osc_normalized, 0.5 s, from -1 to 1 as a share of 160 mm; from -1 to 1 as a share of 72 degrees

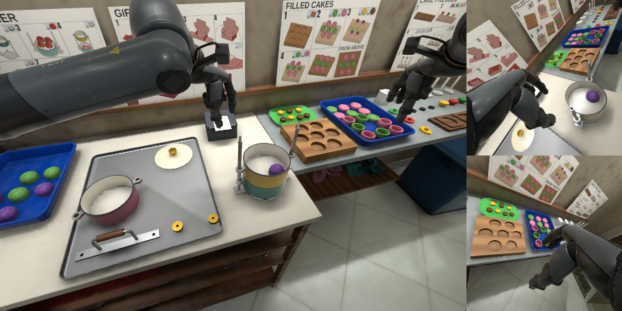R 521 -472 261, 0 0 -100, 86 -51 0, 80, tips 17 -1 124, 28 95 125, 6 95 125, -13 40 67. L 540 -37 258, -9 -17 -98, -91 42 1, 30, tips 17 -15 123, 26 -78 125, 6 -43 75, -13 -40 66. Base. Head -7 43. Camera 132 -10 511, 72 -9 -69, -12 -99 0

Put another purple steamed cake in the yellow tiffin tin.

[0.000, 0.000, 0.000, 0.000, 0.000, 0.000, -0.67, 0.000, 0.000, 0.000, 0.000, 0.000, 0.000, 0.000, 0.000, 0.000, 0.000, 0.000, 0.000, 0.161, 0.740, 0.001, 0.000, 0.000, 0.000, 0.38, 0.000, 0.000, 0.000, 0.000, 0.000, 0.000, 0.000, 0.000, 0.000, 0.000, 0.000, 0.000, 0.000, 0.000, 0.000, 0.000, 0.000]
